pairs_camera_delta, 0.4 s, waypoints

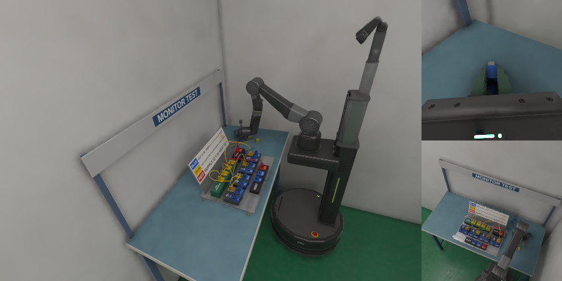R 242 -73 1782, -12 -1 99, 97 -22 11, 17. Base. Camera 920, -13 -84 -52

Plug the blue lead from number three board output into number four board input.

position x=-2 y=-9 z=-6 grip=-17 | base forward=+0 left=+0 turn_left=+0.0
